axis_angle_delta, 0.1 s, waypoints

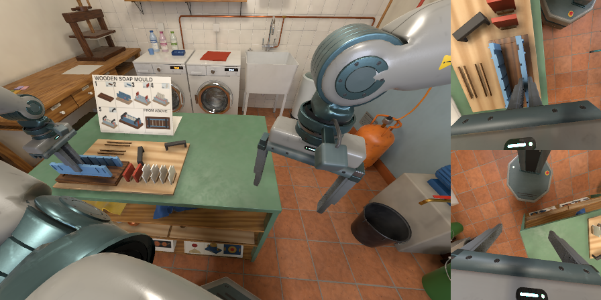R 363 13 1118, 0 0 -100, 0 100 0, 128. L 217 733 943, 0 0 -100, -91 -40 0, 11. Camera 126 42 1438, 63 34 -70, 47 -88 0

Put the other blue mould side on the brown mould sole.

right position: 0.0 0.0 0.0; rotation: 0.08 -0.05 -1.00 0.4
left position: 0.0 0.0 -1.0; rotation: 0.10 0.13 0.99 0.6; gripper: 0.0
